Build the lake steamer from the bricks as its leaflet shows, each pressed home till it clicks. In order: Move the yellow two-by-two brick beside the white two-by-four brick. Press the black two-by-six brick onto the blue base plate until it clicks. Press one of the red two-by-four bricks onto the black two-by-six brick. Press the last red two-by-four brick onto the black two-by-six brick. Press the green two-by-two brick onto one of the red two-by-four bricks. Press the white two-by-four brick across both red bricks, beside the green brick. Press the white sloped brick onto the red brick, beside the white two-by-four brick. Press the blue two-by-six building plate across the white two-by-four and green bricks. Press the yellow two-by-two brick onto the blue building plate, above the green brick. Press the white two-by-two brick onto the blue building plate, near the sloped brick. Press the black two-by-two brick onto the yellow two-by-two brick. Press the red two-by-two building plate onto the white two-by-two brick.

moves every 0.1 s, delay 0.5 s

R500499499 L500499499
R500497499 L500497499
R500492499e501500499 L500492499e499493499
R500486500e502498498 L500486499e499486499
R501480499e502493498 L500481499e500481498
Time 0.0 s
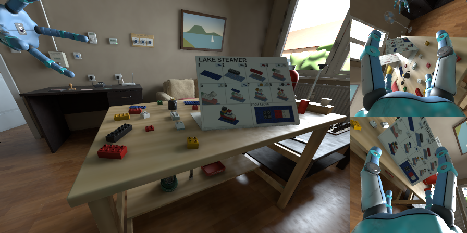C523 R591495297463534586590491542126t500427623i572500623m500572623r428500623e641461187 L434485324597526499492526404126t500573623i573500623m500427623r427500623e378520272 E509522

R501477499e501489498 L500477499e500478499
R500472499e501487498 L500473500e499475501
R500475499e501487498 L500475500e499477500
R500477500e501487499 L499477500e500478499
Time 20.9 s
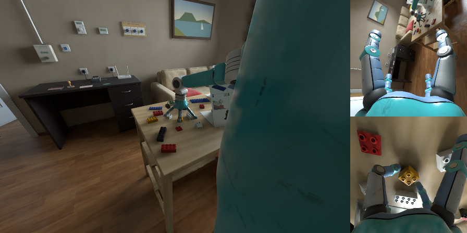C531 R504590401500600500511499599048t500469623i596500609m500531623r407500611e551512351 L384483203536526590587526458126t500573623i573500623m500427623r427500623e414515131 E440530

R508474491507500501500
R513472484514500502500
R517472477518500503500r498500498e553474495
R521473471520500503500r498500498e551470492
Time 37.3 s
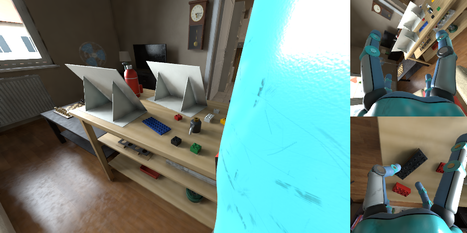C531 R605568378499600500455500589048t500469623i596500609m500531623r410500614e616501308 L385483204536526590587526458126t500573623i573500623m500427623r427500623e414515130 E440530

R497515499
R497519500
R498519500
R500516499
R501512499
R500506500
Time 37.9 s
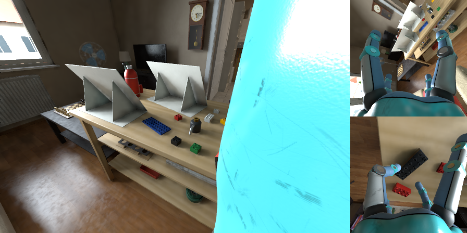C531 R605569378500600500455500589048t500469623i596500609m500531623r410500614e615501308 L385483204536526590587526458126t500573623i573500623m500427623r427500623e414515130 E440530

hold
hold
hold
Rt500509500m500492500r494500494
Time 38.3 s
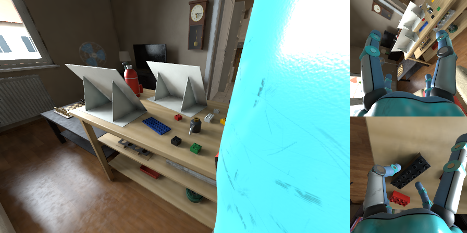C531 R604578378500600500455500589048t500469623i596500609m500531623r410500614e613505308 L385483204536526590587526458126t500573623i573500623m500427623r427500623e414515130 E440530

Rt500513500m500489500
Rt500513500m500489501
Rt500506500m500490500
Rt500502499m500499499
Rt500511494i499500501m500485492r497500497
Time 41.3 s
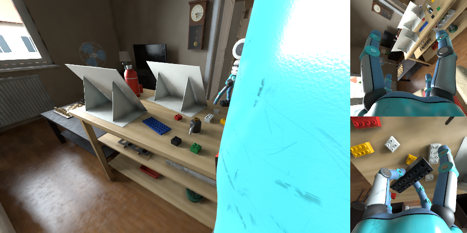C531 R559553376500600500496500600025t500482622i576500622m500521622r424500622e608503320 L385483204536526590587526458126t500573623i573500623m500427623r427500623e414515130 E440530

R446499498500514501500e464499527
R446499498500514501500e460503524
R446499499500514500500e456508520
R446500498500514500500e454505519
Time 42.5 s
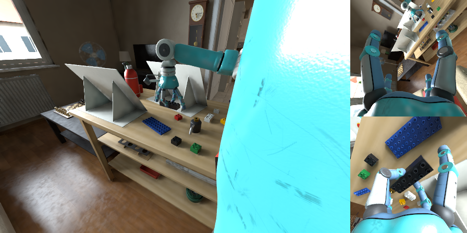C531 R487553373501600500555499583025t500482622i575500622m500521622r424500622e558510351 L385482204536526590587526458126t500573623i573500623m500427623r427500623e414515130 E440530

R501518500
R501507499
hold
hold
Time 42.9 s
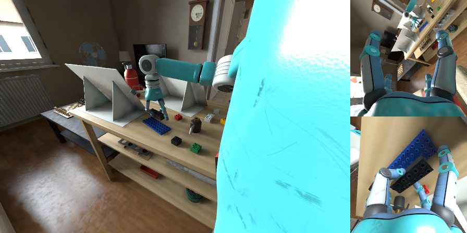C531 R473567373501600500569500572025t500482622i575500622m500521622r424500622e542517348 L385483204536526590587526458126t500573623i573500623m500427623r427500623e414515130 E440530

Rm500464474r501500500
R500498499498499501500
R498498497494499502500
R497498496493499502500
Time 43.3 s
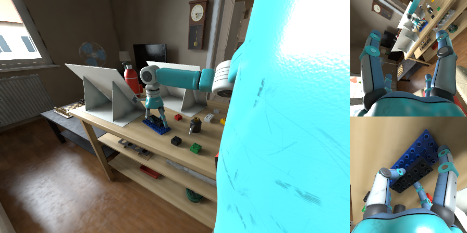C531 R473574372500600501570499571025t500482622i575500622m500521622r424500622e541521346 L385482204536526590587526458126t500573623i573500623m500427623r427500623e414515130 E440530

hold
R500499499
R501501500
R501502500
hold
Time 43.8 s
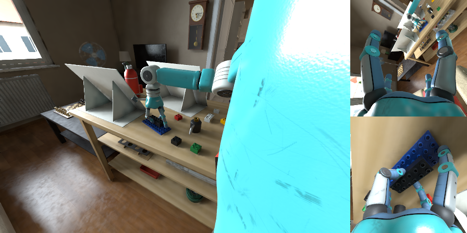C531 R472574372499600496569503572025t500482622i575500622m500521622r425500622e540521346 L385482204536526590587526458126t500573623i573500623m500427623r427500623e414515130 E440530

hold
hold
R501499500503501499500
R501499500506501499500
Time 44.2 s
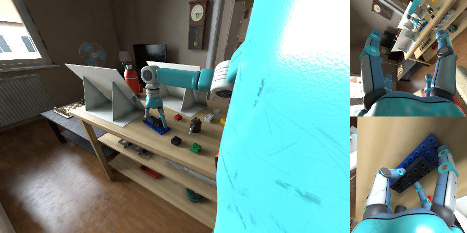C531 R472575371498600493569506572025t500482622i575500622m500521622r425500622e540521346 L385482204536526590587526458126t500573623i573500623m500427623r427500623e414515130 E440530

R501499499
R501501500
R501502500500500499500
R500502499
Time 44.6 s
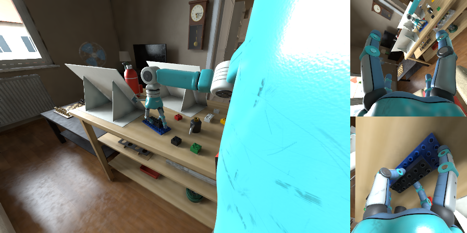C531 R472575371498600494569506572025t500482622i575500622m500521622r425500622e540521345 L385482204536526590587526458126t500573623i573500623m500427623r427500623e414515130 E440530

hold
hold
R500499500
R500498499500501500500
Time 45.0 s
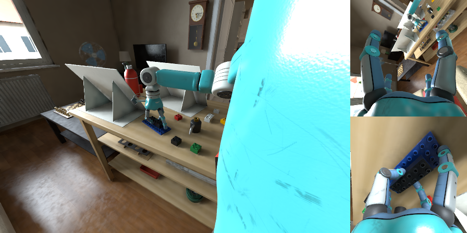C531 R472576371499600499569501572025t500482622i575500622m500521622r425500622e540522345 L385482204536526590587526458126t500573623i573500623m500427623r427500623e414515130 E440530

hold
R500499500
R500500500
hold
R500501499
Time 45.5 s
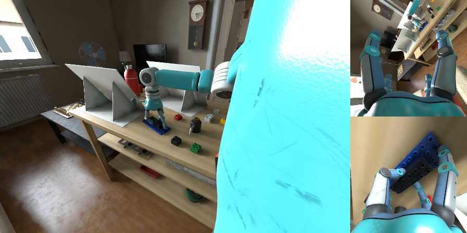C531 R472576371500600499570501572025t500482622i575500622m500521622r425500622e540522345 L385483204536526590587526458126t500573623i573500623m500427623r427500623e414515130 E440530

R501501499
hold
R502501500
hold
R501501501
R500501500
R499501499
R500504499
R501509499
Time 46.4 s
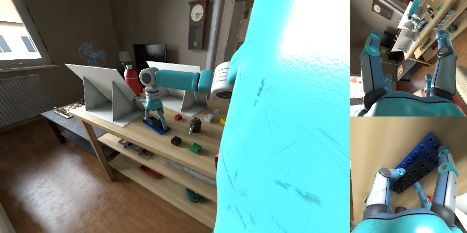C531 R472576372500600499570501571025t500482622i575500622m500521622r425500622e540522345 L385483204536526590587526458126t500573623i573500623m500427623r427500623e414515130 E440530

R502515499
R502520499
R502520499t500525484m500465477
R502515499
R502508500
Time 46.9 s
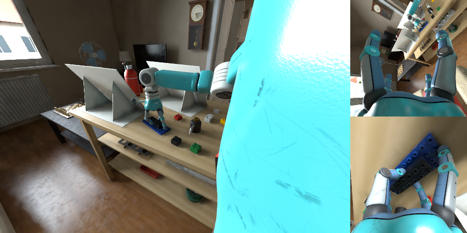C531 R472576372500600499570501571025t500483622i575500622m500521622r425500622e539522345 L385482204536526590587526458126t500573623i573500623m500427623r427500623e414515130 E440530

R502501500
R502500499
hold
hold
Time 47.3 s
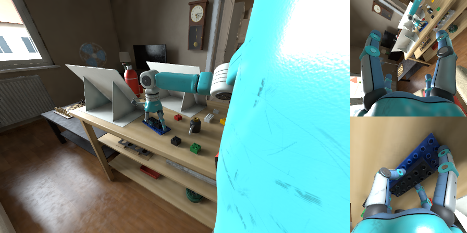C531 R471578372499600500570501572024t500483621i576500622m500521621r424500622e539523345 L385483203536526590587527458126t500573623i573500623m500427623r427500623e414515130 E440530

hold
Rt500519489m500472484
Rt500507497m500489496
Rt500499500m500501500
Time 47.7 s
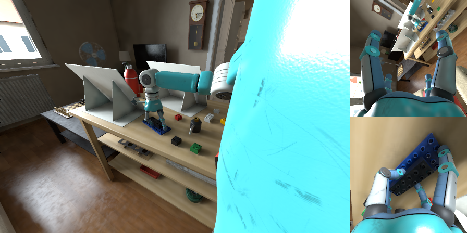C531 R472578371500600499570501571025t500483622i575500622m500521621r424500622e540522344 L385483204536526590587526458126t500573623i573500623m500427623r427500623e414515130 E440530

Rt500498500m500502500
R501501500t500497500m500503500
Rt500496500m500503500
Rt500489501i510500495m500508501r490500495
Rt500487501i513500493m500510501r486500492
Rt500485502i513500492m500512502r484500490
Rt500492501i509500493m500512502
Rt500500501i508500494m500511503r492500494
Ri508500494m500511502r494500496
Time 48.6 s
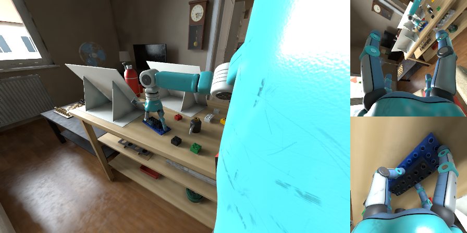C531 R472578371500600499570501571030t500480621i575500622m500524622r424500622e540522345 L385482204536526590587526458126t500573623i573500623m500427623r427500623e414515130 E440530

Rm500510502
Rm500510502
Ri501500499
R502500500m500508503r498500498
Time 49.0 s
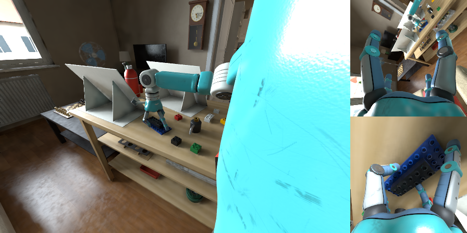C531 R472578371500600499570501571049t500466623i588500615m500529621r410500613e539522345 L385483204536526590587526458126t500573623i573500623m500427623r427500623e414515130 E440530

R502493500r498500498
R502484500i501500499
R501478500m500498500e505491507
R502478500m500492499e505491507
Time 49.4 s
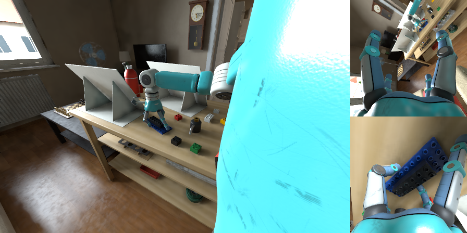C531 R472578371500600499570501571050t500469623i596500609m500533622r405500610e539522345 L385483204536526590587526458126t500573623i573500623m500427623r427500623e414515130 E440530

R502486500m500491498
R501494500
hold
hold
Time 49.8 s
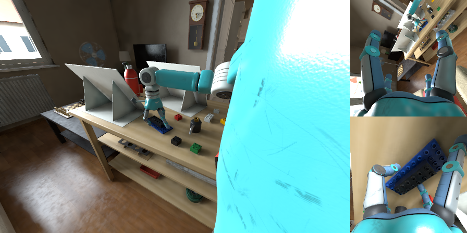C531 R472575371500600499570501571057t500469623i595500610m500539625r405500610e540521345 L385482204536526590587526458126t500573623i573500623m500427623r427500623e414515129 E440530

Ri502500498
Ri493500505r507500505
Ri491500507r508500506
Ri487500510r514500510
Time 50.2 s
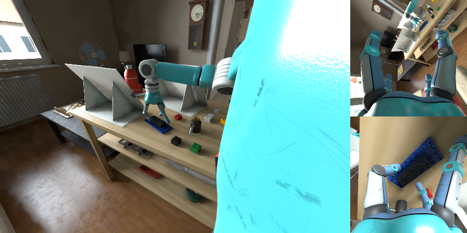C531 R473569371500600499570501571048t500469623i595500610m500531623r405500610e541519347 L385482204536526590587526458126t500573623i573500623m500427623r427500623e414515130 E440530

Ri485500509r515500509
Ri484500508r515500508
Ri484500507r514500506
Ri486500506r512500505
Ri487500504r509500503
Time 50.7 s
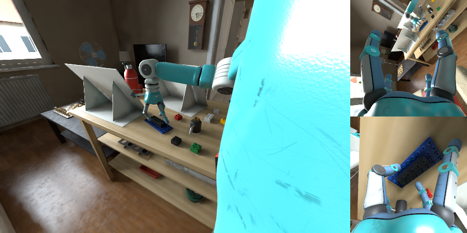C531 R473569371500600499570501571048t500469623i587500616m500531623r414500616e541519347 L385482204536526590587526458126t500573623i573500623m500427623r427500623e414515130 E440530

Rr509500502
Ri495500501r506500501
Ri496500500r506500501
Ri495500500r507500501
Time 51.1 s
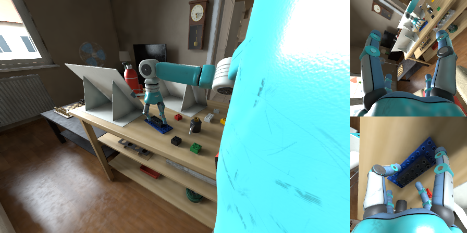C531 R473569371500600499570501571048t500469623i570500625m500531623r430500625e541519347 L385482204536526590587526458126t500573623i573500623m500427623r427500623e414515130 E440530

Rr507500501
Ri494500500r506500500
Ri494500500r505500500
Ri494500500r504500500
Ri494500499r505500499
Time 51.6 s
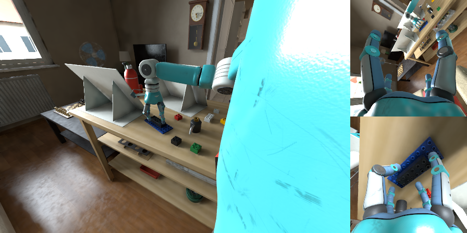C531 R473569371500600499570501571048t500469623i559500628m500531623r440500628e541519347 L385482204536526590587526458126t500573623i573500623m500427623r427500623e414515130 E440530

Ri495500499r505500499
Ri495500499r505500499
Ri495500499r505500499
Ri494500499r506500499
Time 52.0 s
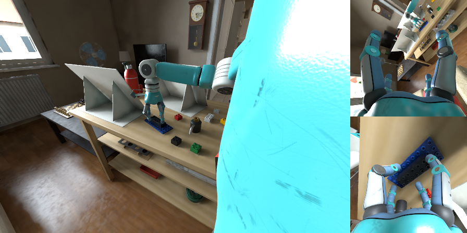C531 R473569371500600499570501571048t500469623i552500628m500531623r448500629e541519347 L385482204536526590587526458126t500573623i573500623m500427623r427500623e414515130 E440530

Ri495500498
Ri495500498r505500498
Ri495500498r505500498
Ri495500498r505500498
Ri495500498r505500498
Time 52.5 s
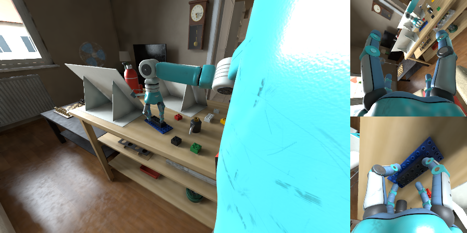C531 R473569371500600499570501571048t500469623i544500627m500531623r455500628e541519347 L385482204536526590587526458126t500573623i573500623m500427623r427500623e414515130 E440530

Rr504500498
R501500500
R501501500
R500503499
R500505499
R501507500
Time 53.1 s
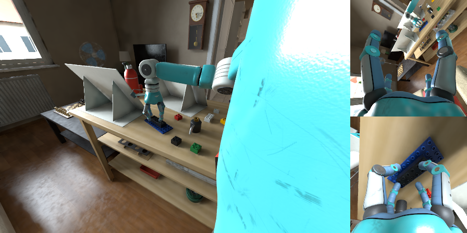C531 R473569371500600499570501571048t500469623i534500624m500531623r464500624e541519347 L385482204536526590587526458126t500573623i573500623m500427623r427500623e414515130 E440530

R501508500
R501510500
R501514499
R502519499i503500501r496500501
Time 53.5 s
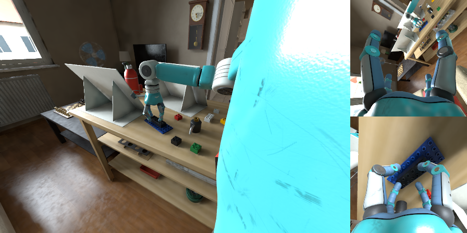C531 R473570371500600499570501571048t500469623i533500623m500531623r467500623e541519347 L385482204536526590587526458126t500573623i573500623m500427623r427500623e414515130 E440530

R503522499i507500502r494500503
R504522500i508500503r495500503
Ri508500503r498500503
R504514500i509500503r500500503
